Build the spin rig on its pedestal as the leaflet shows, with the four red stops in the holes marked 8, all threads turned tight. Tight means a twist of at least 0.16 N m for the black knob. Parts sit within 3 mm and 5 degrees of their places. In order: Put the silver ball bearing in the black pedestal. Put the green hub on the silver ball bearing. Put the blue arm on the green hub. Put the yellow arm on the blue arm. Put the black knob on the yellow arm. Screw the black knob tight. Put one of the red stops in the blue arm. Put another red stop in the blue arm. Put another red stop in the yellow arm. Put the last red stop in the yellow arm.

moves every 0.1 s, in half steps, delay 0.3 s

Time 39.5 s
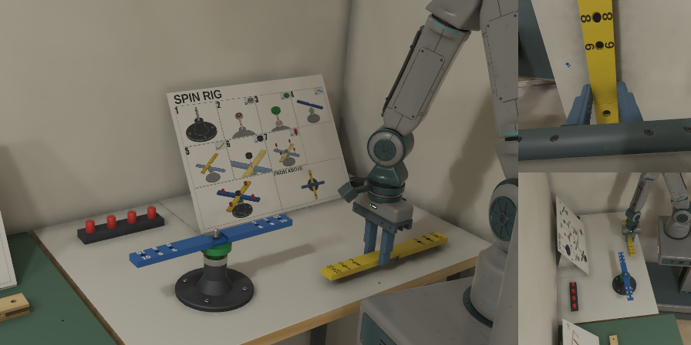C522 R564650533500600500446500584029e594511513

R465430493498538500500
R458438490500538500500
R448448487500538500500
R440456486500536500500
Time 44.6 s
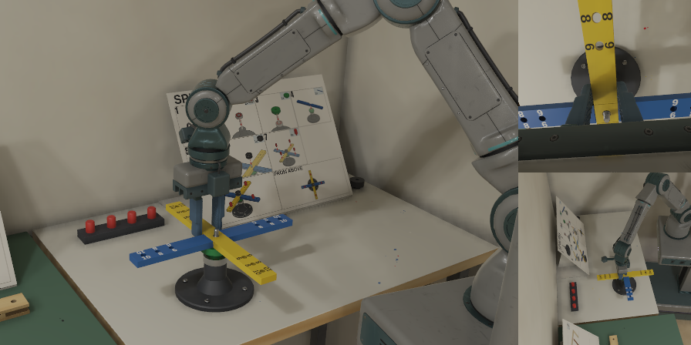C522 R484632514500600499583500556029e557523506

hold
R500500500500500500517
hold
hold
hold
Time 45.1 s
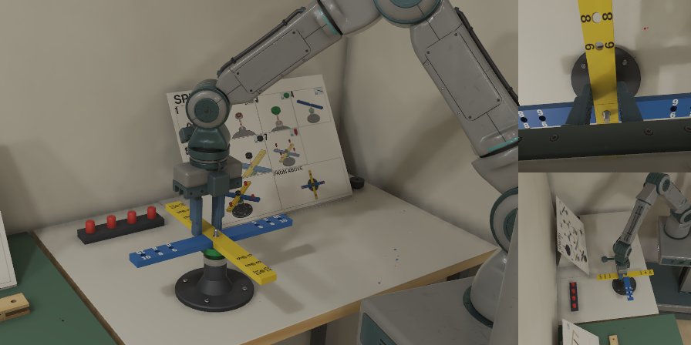C522 R484631514500600500583500556031e557523506

R502496500
R502478500
R506456503500502500500
R529442518500510500500
R557440537500520500500
R580458552500528500500
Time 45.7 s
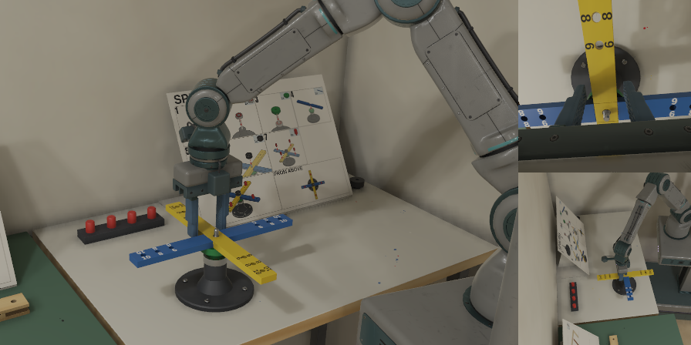C522 R484630514500600500583500556046e558522505

R588480557500532500500
R589500558500536500500
R587508559500540500500
R587512557500540500500
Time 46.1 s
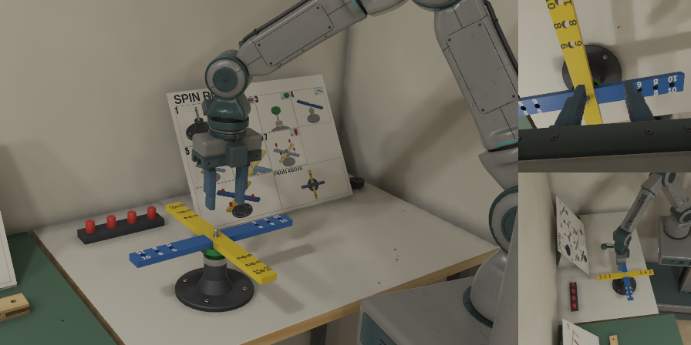C522 R492620519500600500588500548046e569515503

R587512557500540498500
R586512555500540498500
R586512555500540500500
R586514555500540500500
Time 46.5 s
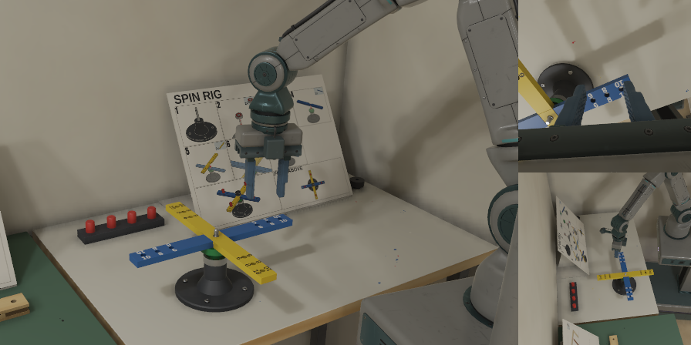C522 R512620532499600500598500521046e578511501

R587512557500540500510
R586512555500540500500
R586512555500540500500
R586514555500540500500
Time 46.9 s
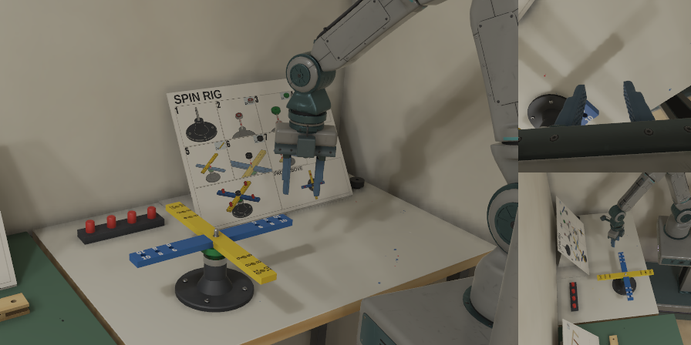C522 R529623544500600500600500493046e585509502

R585512557500540500500
R586512555500540498500
R586512555500540498500
R585514557500540500500
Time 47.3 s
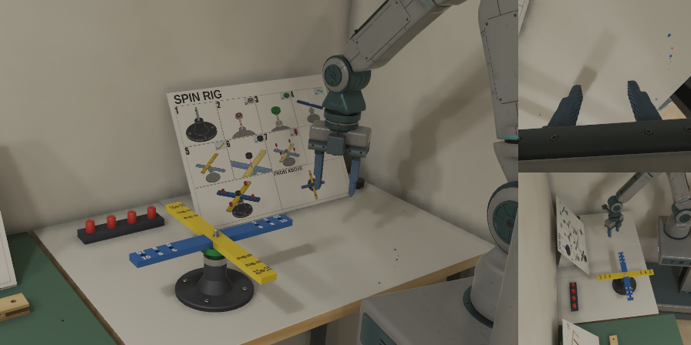C522 R546625555499600500594500465056e590508503

R585514559502540500500
R584512567502536500500
R581512576500532500500
R567514592500522500500e517530564
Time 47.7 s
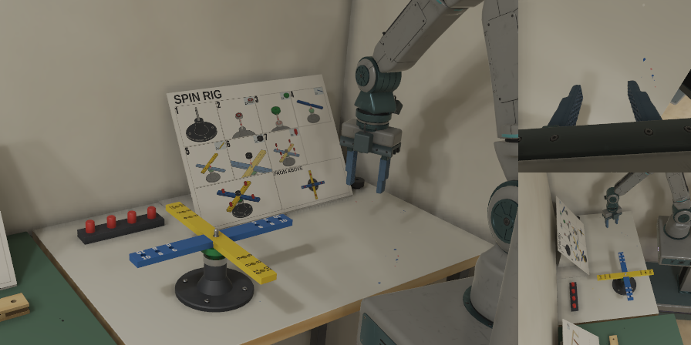C522 R564628566500600499580500441056e593509508

R551516604500514498500
R523514612
R500512615
R477510614502500500500
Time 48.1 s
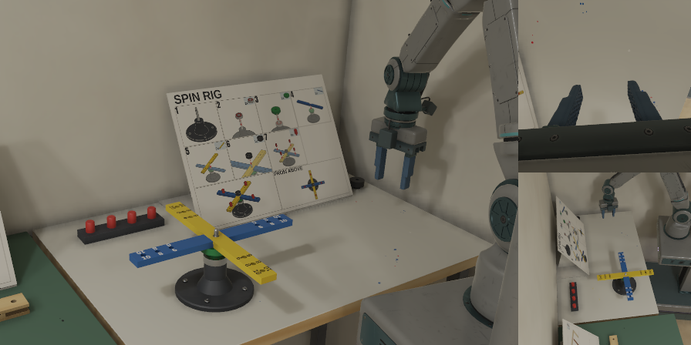C522 R580631582500600500565500424056e596513517

R467510614
R459514611
R456522609
R461540598
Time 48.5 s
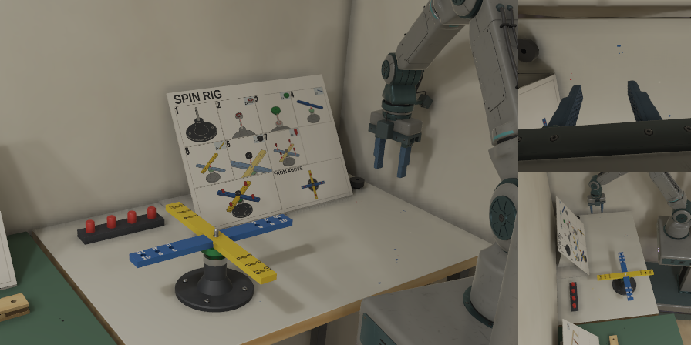C522 R581633605500600499563499422056e595524533

R467558585
R477562556
R487554526
R497532505
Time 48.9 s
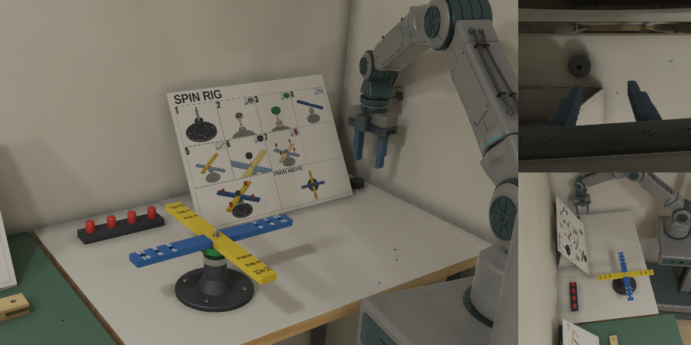C522 R573638626500600499563499422056e590541548

hold
R500502500
hold
hold
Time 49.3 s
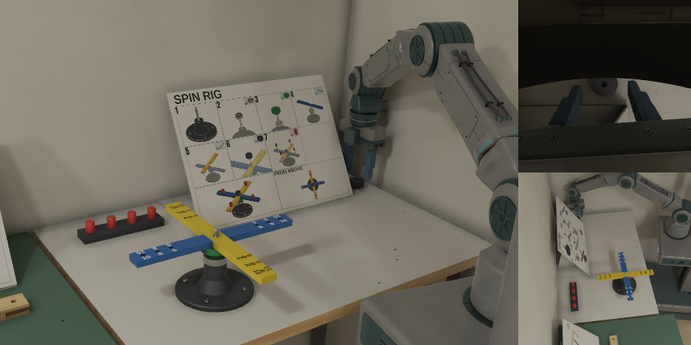C522 R570649633500600499563499422056e588553555

R500514502
R503528504
R502534502
R500528500
R500516500
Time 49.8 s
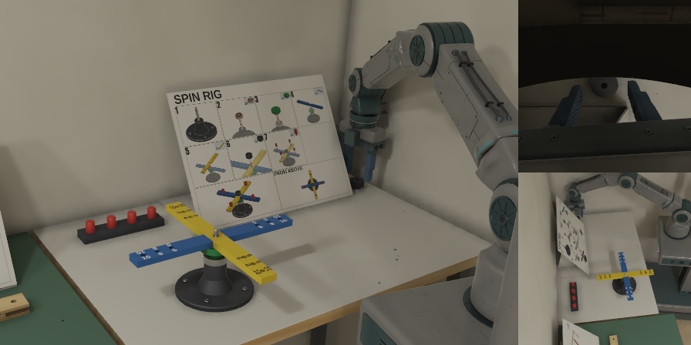C522 R570650633500600500563500422056e588553555

hold
hold
R500500498500500500460
R500500500500500500460
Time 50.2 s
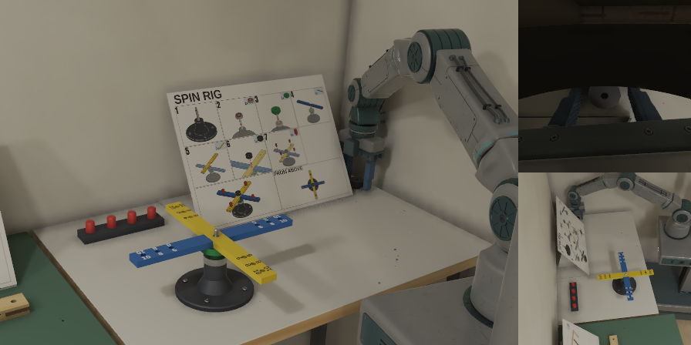C522 R570656634500600500563500422056e587557557

R500500500500500500460
R500500500500500500490
R500496500500500500490
R500478498500500500490
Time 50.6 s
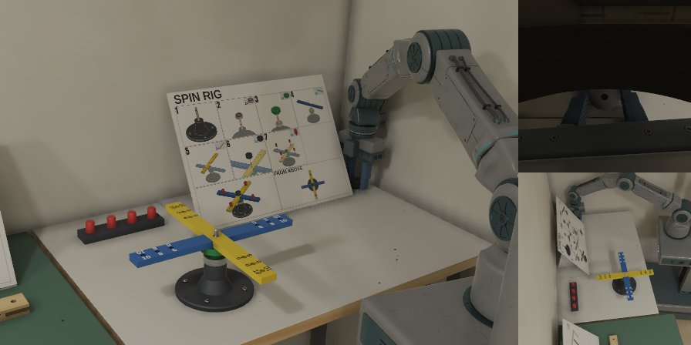C522 R570656634500600500563500422037e587557557

R502454498
R505424489
R509406477
R518404455
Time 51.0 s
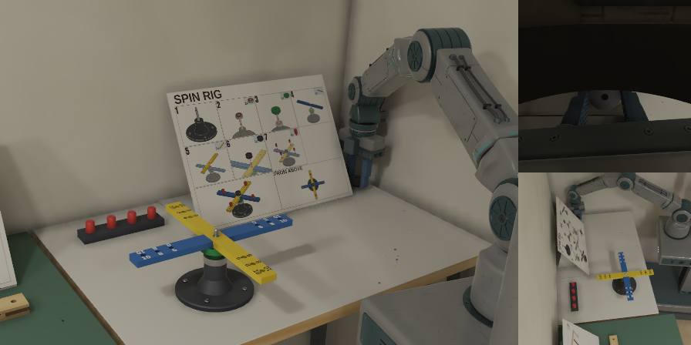C522 R570653634500600500563500422037e587556556

R527416434
R537438416e531406431
R541458403
R544478397
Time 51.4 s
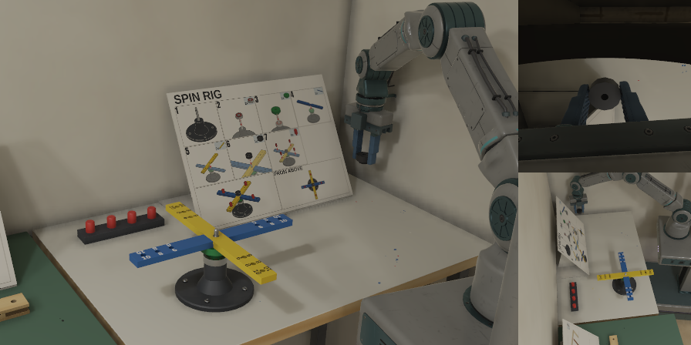C522 R573635628500600500563500422037e589543549

R542490393
R531496391498498500500
R521496388498494500500
R499494387498486500500
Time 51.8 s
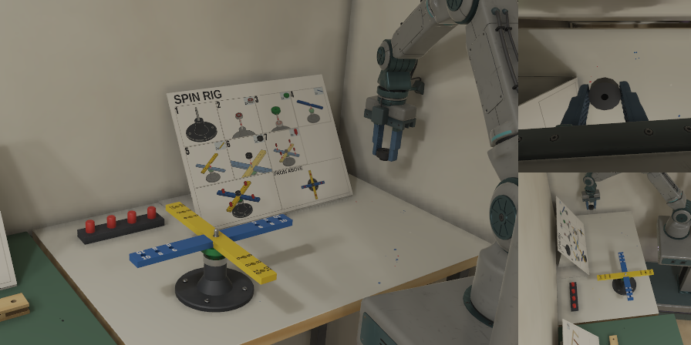C522 R581627608500600501563500422037e595525535

R477492392500476500500
R457492405500468500500
R447494421498462500500
R443496437498462498500
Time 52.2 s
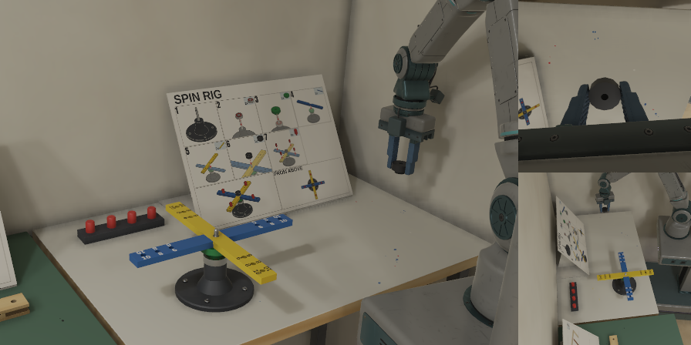C522 R584626586500600500568500427037e598514519

R442496447500462498500
R439494452500462500500
R439494454498462500500
R439496456498462500500
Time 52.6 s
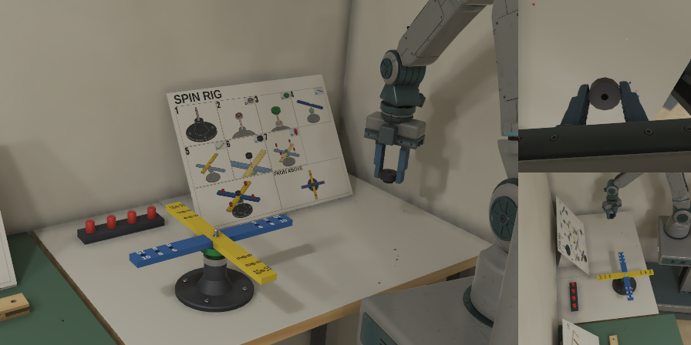C522 R573625571500600500584500446037e597509508

R439496456500460500500
R437496456500460502500
R437494454500462500500
R439496454500462500500
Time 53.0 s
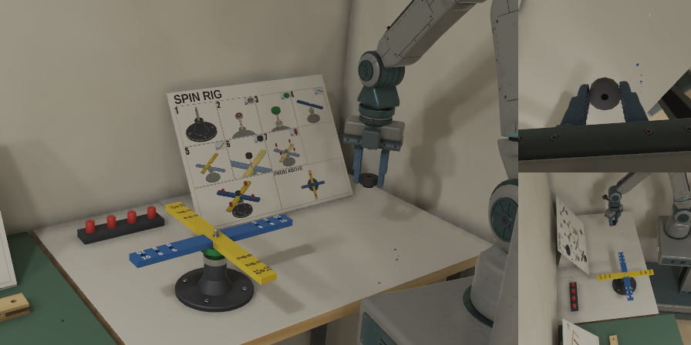C522 R561624561500600500596500471037e595507504

R439494454500462500500
R439494456498462500500
R437494456498462500500
R437496456500462500500
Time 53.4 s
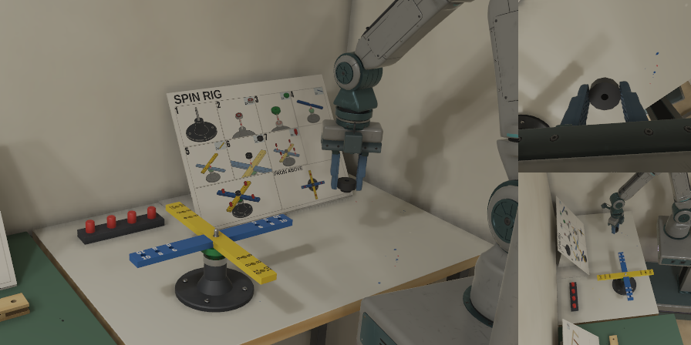C522 R548623552500600500600500498037e593507501

R437496454500462502500
R439496456500462502500
R439496456500462500500
R439496456500462500500
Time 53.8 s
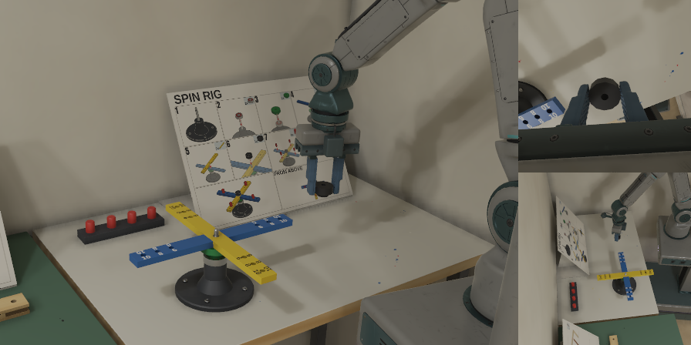C522 R536622543500600500597500525037e590507500

R437494454500462500500
R437494454500462500500
R437494454500460500500
R439496456500460500500
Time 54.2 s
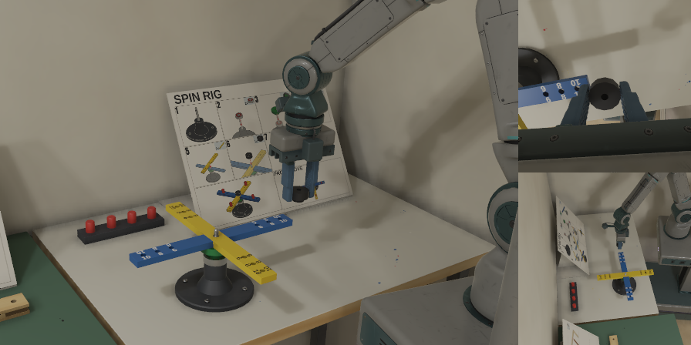C522 R523621534500600500587500550037e586508500

R437496454500462500500e474514514
R435496452500462500500
R426496448498464500500
R419498440498466500500
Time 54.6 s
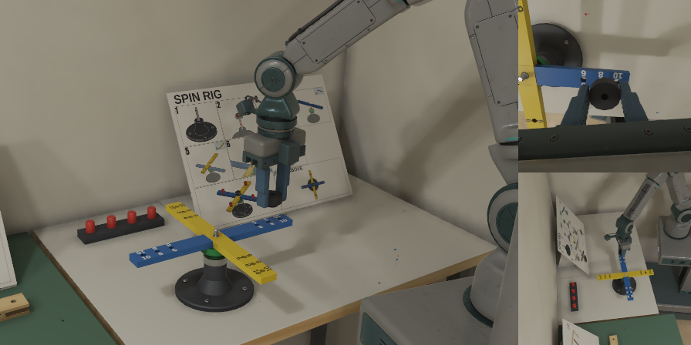C522 R511620524500600500570500571037e580510500

R419504440500470500500
R437512454500480502500
R462518471500490502500
R484514488
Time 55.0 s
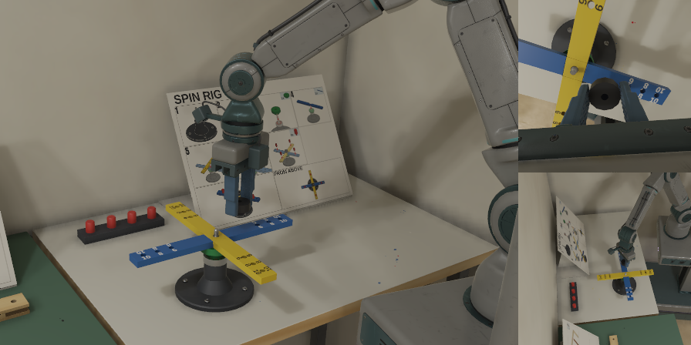C522 R496620513500600500550500587037e572514503

hold
hold
hold
hold
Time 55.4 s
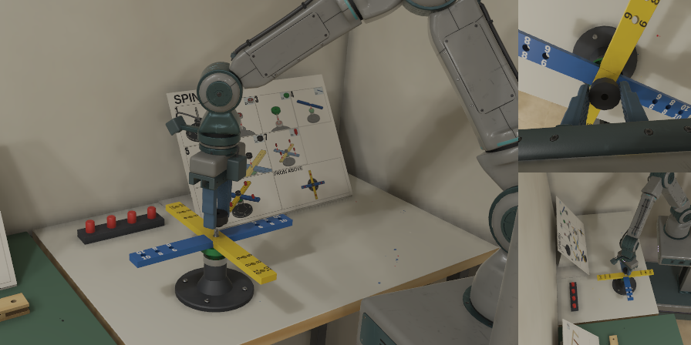C522 R488623508500600500544500590037e565518504

hold
R500504502
R500508502
R500510502
R500510500
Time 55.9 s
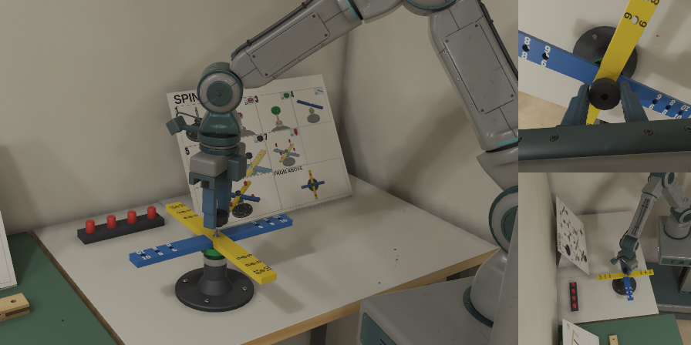C522 R489623508500600500544500590037e565518504

R500510500
R500510500
R500508500
R500508500
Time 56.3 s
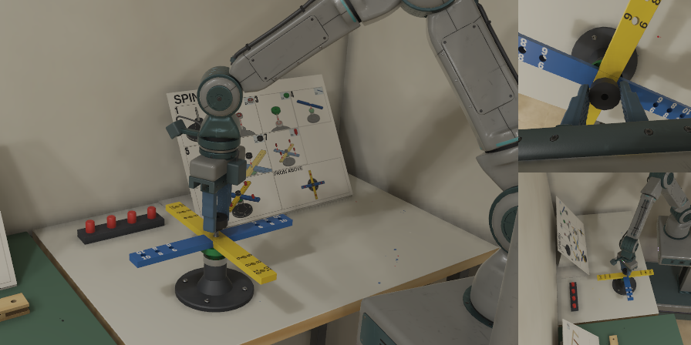C522 R488625508500600500544500590037e564518504

R500510500
R500510500
hold
R500500500
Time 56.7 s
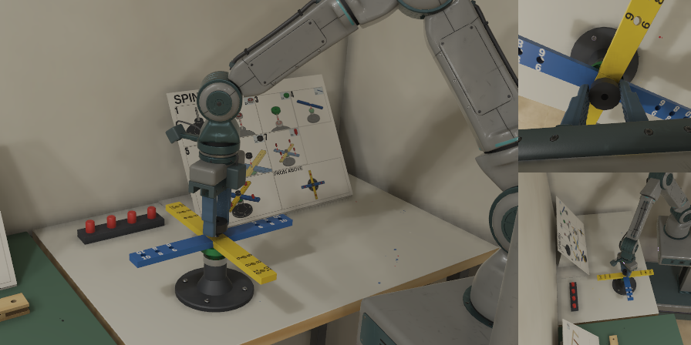C522 R488627508500600500544500590037e563519505

hold
hold
hold
hold
hold
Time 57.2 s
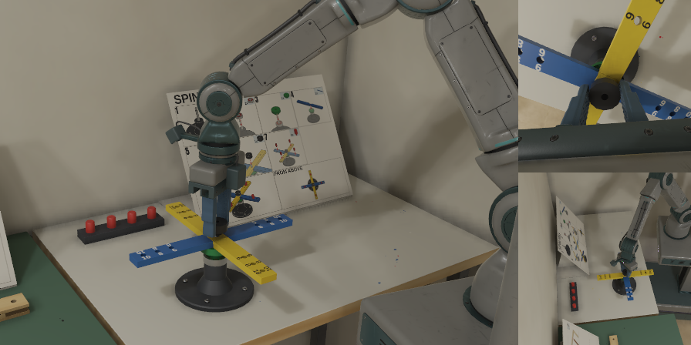C522 R488627508500600500544500590037e563519505

R500502502
R500504502500506500500
R500504502500542500500
R500504502500584500500
R500504500500608500500
R500504500500612500500
R500504500500612500500
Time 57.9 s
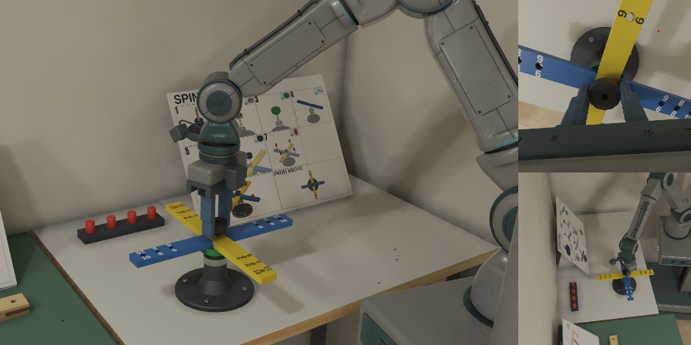C522 R488627508500600500553501585037e563519504

R500504500500612500500
R500502500500612500500
R498502500500612502500
R498502500500612502500
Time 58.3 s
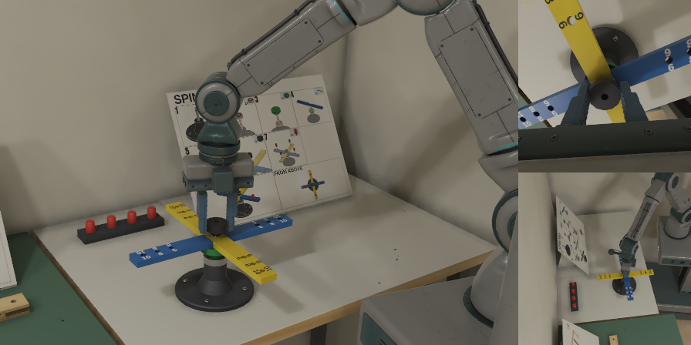C522 R489627508500600500599500516037e561518498

R498502500500612502500
R498502500500612502500
R498502500500612502500
R498502500500612502500
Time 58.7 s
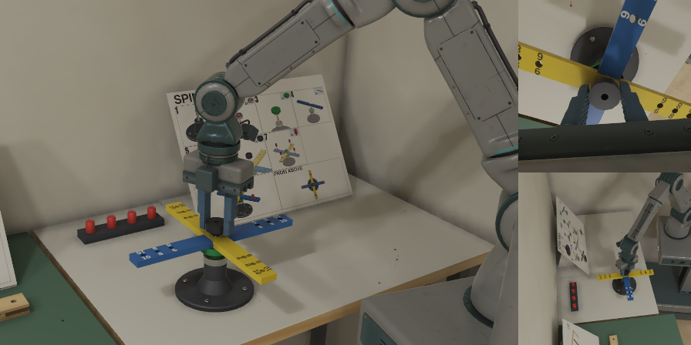C522 R489627508500600500582500443037e559517492

R496502501500604502500
R496502501500568502500
R496502501500528502500
hold
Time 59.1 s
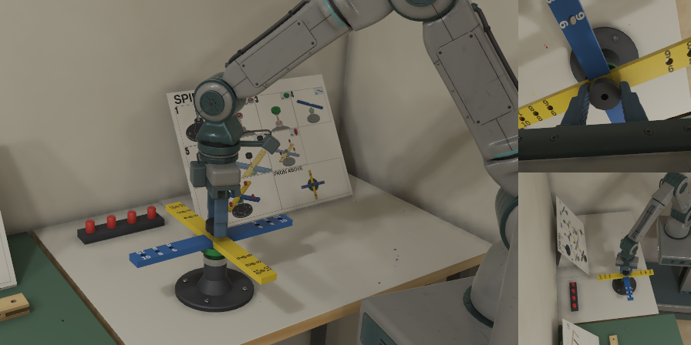C522 R489627508501600500518500402037e558517486

hold
R500500500500500500500
hold
hold
hold
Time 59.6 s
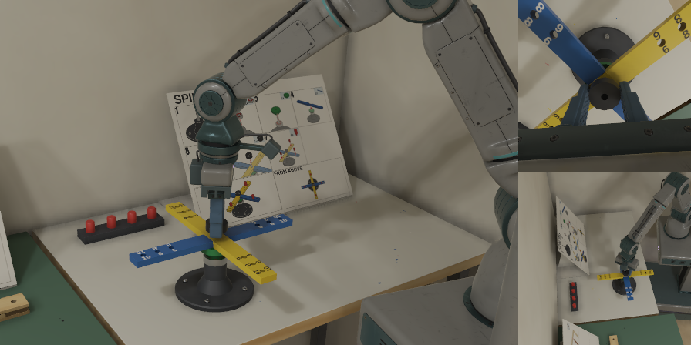C522 R489627508501600500497500400037e557517484

R500500500500500500511
hold
R500500500500496500500
R498500500500462502500
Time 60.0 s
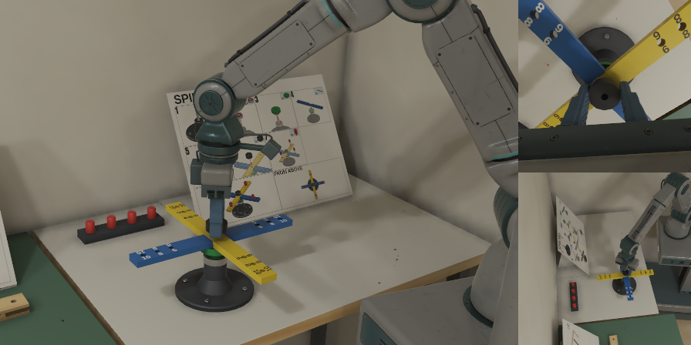C522 R489627508501600500497500400039e557517484

R498502502500418502500
R498502502500390500500
R500500502500384500500
R500500500500382500500
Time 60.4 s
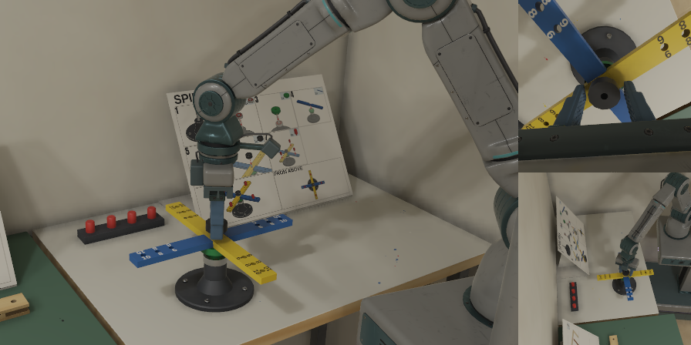C522 R489627508500600500506500400048e557517485

R502500500500382500500
R500500500500382500500
R500500500500382500500
R500500500500382500500
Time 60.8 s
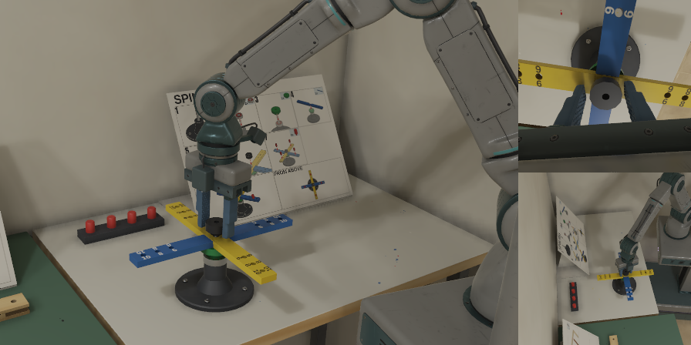C522 R488627508500600500582500442048e559517490

R502500500502382498500
R500500500502382498500
R500500500500382500500e509508537
R500500500498382500500
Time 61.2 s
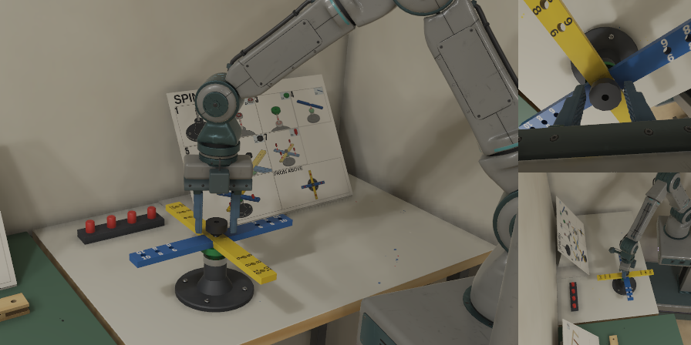C522 R488627508500600500598500521048e560517495

R502500502500382498500
R500500500500382498500
R500502500500382500500
R500502500500382500500
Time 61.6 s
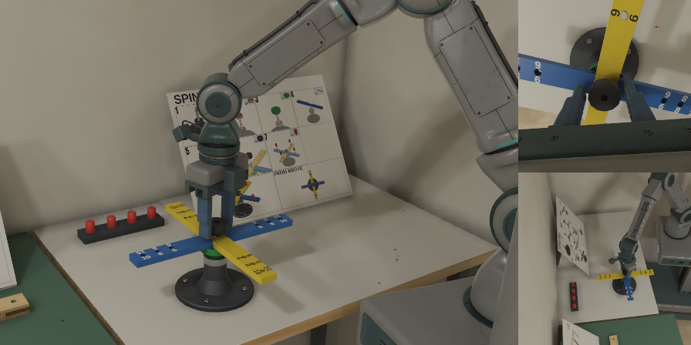C522 R488627508500600500551500586048e562519502

R502502500500382498500
R500500500500382498500e508518543
R500500502500382500500
R500500502500382500500
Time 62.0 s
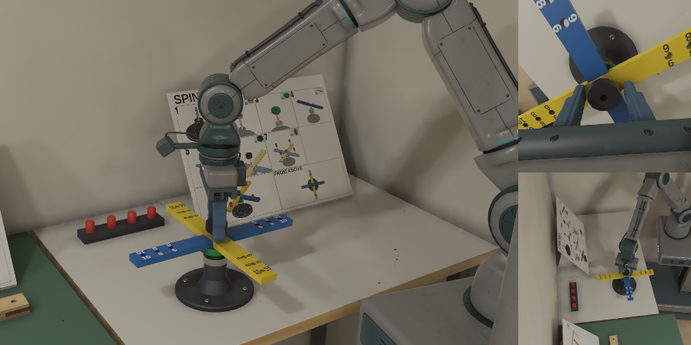C522 R488627508500600500471500596048e563521509

R500500498500382498500
R500500498500382498500
R500502500500382500500
R502502500500382500500e507530548
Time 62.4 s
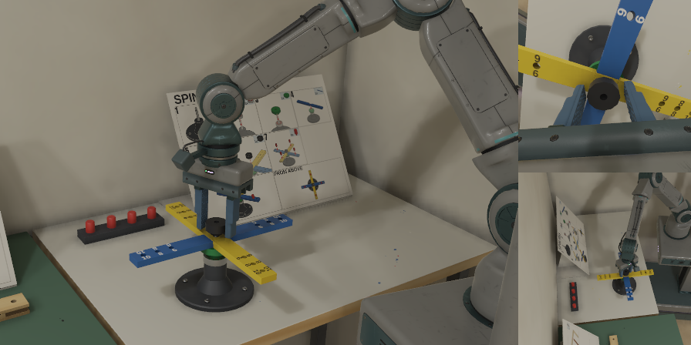C522 R488627508500600500410500544048e565524517

R500500500500384498500
R500500502500384498500
R500500500500386498500
R502500500500418500500
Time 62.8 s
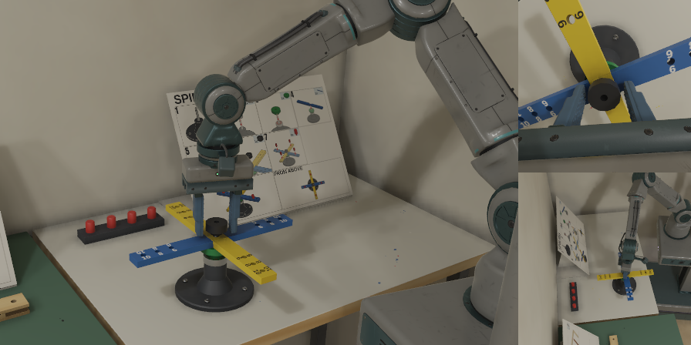C522 R488627508500600500407500463048e566529525

R500500500498462500500
hold
R500500500500500500460
R500500500500502500460
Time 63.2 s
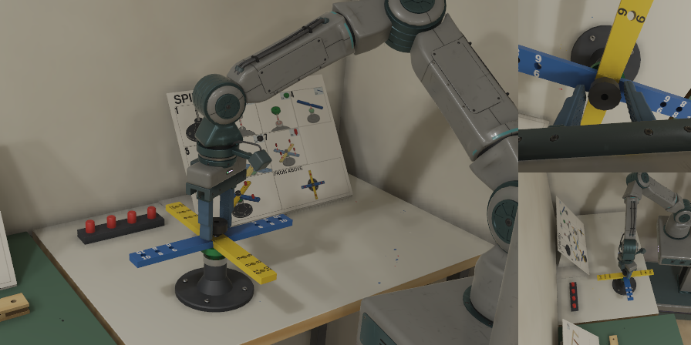C522 R488627508500600500449500414048e567535533

R500500498500502500460
R502500500500500500490
R502500500500502500490
R502500500500538500490
